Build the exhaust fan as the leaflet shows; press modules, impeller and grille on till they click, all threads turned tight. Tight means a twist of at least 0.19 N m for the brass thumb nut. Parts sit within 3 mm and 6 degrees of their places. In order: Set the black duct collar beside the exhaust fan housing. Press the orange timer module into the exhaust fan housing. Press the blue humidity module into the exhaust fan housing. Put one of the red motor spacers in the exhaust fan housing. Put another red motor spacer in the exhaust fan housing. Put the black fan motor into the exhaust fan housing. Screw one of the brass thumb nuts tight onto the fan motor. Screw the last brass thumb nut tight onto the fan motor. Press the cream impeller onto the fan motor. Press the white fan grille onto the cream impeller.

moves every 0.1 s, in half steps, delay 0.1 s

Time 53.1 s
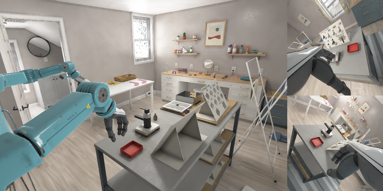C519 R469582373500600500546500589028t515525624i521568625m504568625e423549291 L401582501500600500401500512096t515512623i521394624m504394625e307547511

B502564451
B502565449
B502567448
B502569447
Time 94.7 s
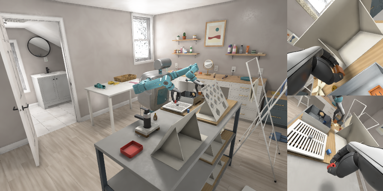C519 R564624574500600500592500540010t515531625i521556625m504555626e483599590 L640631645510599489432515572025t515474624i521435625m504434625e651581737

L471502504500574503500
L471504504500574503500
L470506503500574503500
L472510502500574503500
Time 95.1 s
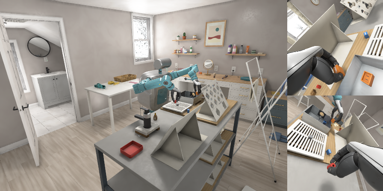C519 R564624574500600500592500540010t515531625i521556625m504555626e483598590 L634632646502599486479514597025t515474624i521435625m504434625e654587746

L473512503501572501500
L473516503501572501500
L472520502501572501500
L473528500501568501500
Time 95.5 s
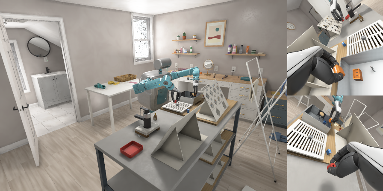C519 R564624574500600500592500540010t515531625i521556625m504555626e483598590 L627634647494599488530513594025t515474624i521435625m504434625e656595744

L477536502501560501500
L481544503500546500500e501534472
L486546502500532500500
L493540501500518500500
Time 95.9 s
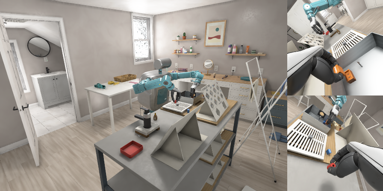C519 R564625574500600500592500540010t515531625i521556625m504555626e483599590 L623642648490599492564513576025t515474624i521435625m504434625e656603738

L499528499
L500516500
L500508500501500499500
hold
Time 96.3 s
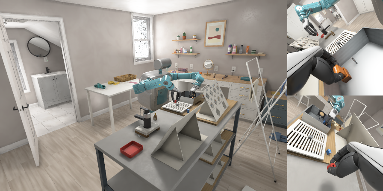C519 R564624574500600500592500540010t515531625i521556625m504555626e483599590 L622647648489599492568513572025t515474624i521435625m504434625e656606737

hold
hold
L497500500499498499500
L496504498497498500500
L499506499497498500500
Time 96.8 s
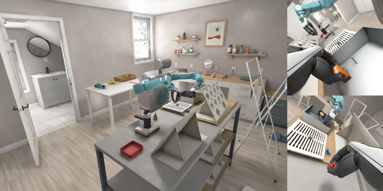C519 R564624574500600500592500540010t515531625i521556625m504555626e483599590 L622648648490599492568513573025t515474624i521435625m504434625e656606737

L500506500
L500506500
L500508500
Rt501507498 L500510500
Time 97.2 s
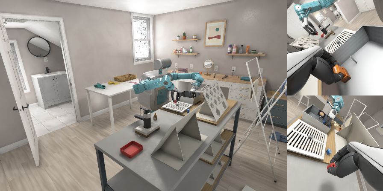C519 R564624574500600500592500540010t515531625i521556625m504555626e483599590 L622649648490599491567513573025t515474624i521435625m504434625e656607738

L500512500
L500514500
L500516500
hold
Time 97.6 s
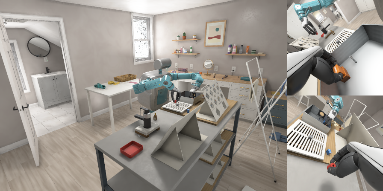C519 R564624574500600500592500540010t515531624i521557625m504555626e483599590 L622650648490599491567514573025t515474624i521435625m504435625e656607738

hold
hold
L500516500
L500520500
L500522500
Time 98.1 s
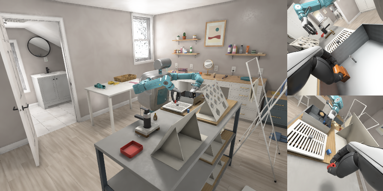C519 R564624574500600500592500540010t515531624i521557625m504555626e483599590 L622650648490599490567514573024t515474624i521435625m504435625e656608738

L500526500
hold
L500518500
L500508500
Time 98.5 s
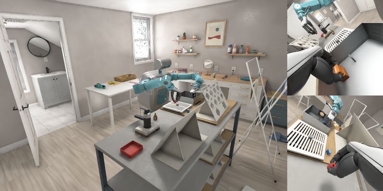C519 R564624574500600500592500540010t515531624i521557625m504555626e483599590 L622651648490599490567514573024t515474624i521435625m504435625e656608738

L500500500
L500496500
L500494500
hold
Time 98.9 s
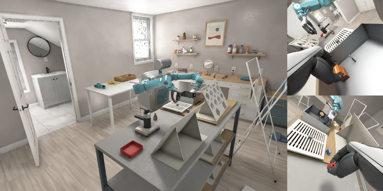C519 R564624574500600500592500540010t515531624i521557625m504555626e483599590 L622651648490599491567513573025t515474624i521435625m504434625e656608738

hold
L500498500t501488497i500507498m500504499
Lt500499500i500501500m500501500
Lt500501500i500499500m500499500
L501496501t500501500i500498500m500498500
L503486503t500501500i500498500m500498500
L504470502t500502500i500498500m500497500e500480503
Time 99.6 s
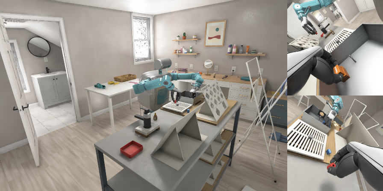C519 R564624574500600500592500540010t515531624i521557625m504555626e483599590 L622649648490599491567513573030t515476624i521432625m504432626e656607738

L499452493501498499500t500508500i500491500m500491500e498468491
L491440476501494499500t500509500i500489500m500489500e493462474
L474444439503486497500e483456443
L460456406504476496500e469452409
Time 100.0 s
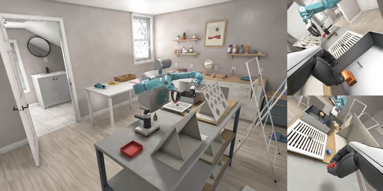C519 R564624574500600500592500540010t515531624i521557625m504555626e483599590 L620638642491599492563512576048t515484624i521422625m504422626e655600732

L453474386506472495500e455454395
L449488379506470495500e441460388
L449498376504470496500e430472388
L450506378504470496500e417482389
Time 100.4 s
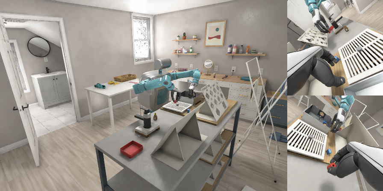C519 R564624574500600500592500540010t515531624i521557625m504555626e483599590 L609635618496600496547506588050t515485624i521421625m504420626e643592709

L453518380504470496500e407496393
L454528388503472494500e401522398
L463542409503478494500e413548420
L473550435503484497500e429550443
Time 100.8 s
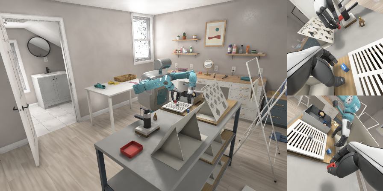C519 R564624574500600500592500540010t515531624i521557625m504555626e483599590 L600640595499600499529501596050t515486624i521421625m504420626e623595689

L486548464500490497500
L495538483499496499500
L500522494
hold
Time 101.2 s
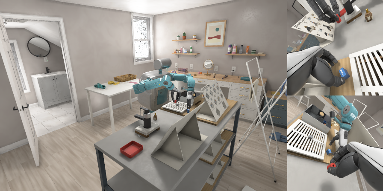C519 R564624574500600500592500540010t515531624i521557625m504555626e483599590 L598647590500600500525500597050t515486624i521421625m504420626e617601684

hold
hold
L500512500500496500500t500494500i500505500m500505500
L499522501
L499532501500496500500t500494500i500505500m500505500
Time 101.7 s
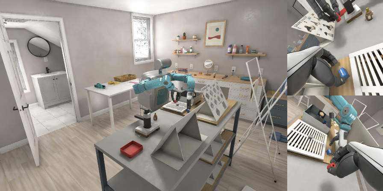C519 R564624574500600500592500540010t515531624i521557625m504555626e483599590 L598649590500600500524500597046t515483624i521423625m504423626e617602684

L500534500t500495500i500505500m500506500e504526499
L500528500t500496500i500505500m500505500
L500518500t500496500i500505500m500506500
L500508500t500496500i500505500m500506500
